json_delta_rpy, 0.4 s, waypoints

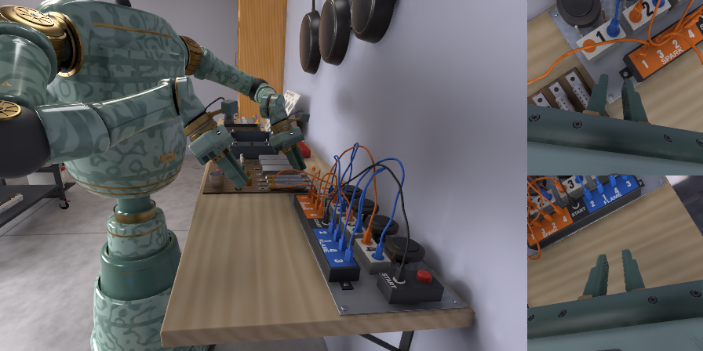R 436 -119 991, 60 13 -79, 21 -98 -1, 21. L 484 208 927, 50 -10 -86, -31 -95 -7, 21. Base. Camera 688 -641 1214, -34 88 -34, 93 37 3

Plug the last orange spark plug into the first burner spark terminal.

{"right": {"position": {"x": 0.1, "y": -0.1, "z": -0.1}, "grip": 0.18}, "left": {"position": {"x": -18.5, "y": 61.3, "z": 13.7}, "rotation": {"roll": 10.1, "pitch": 13.0, "yaw": -6.3}, "grip": 0.25}, "base": {"forward": 0.1, "left": 0.0, "turn_left": 0.0}}
